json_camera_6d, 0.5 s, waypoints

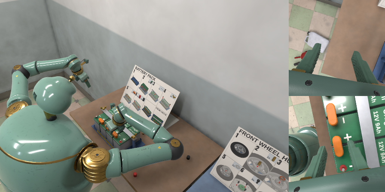R -164 189 1150, -27 54 80, 74 -41 53, 40. L -392 -86 1393, 13 54 83, 72 53 -45, 60. Base. Camera 1800, 2 -78 -62
{"right": {"position": [-0.164, 0.189, 1.150], "rotation": [-0.613, -0.736, 0.289, 0.743, -0.411, 0.529], "gripper": 0.040}, "left": {"position": [-0.392, -0.086, 1.393], "rotation": [0.682, -0.657, 0.320, 0.720, 0.529, -0.449], "gripper": 0.060}, "base": [0.000, 0.000, 0.000]}

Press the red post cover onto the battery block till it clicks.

{"right": {"position": [-0.140, 0.152, 1.095], "rotation": [-0.806, -0.570, 0.160, 0.516, -0.545, 0.661], "gripper": 0.040}, "left": {"position": [-0.392, -0.086, 1.393], "rotation": [0.682, -0.657, 0.321, 0.720, 0.529, -0.449], "gripper": 0.060}, "base": [0.000, 0.000, 0.000]}
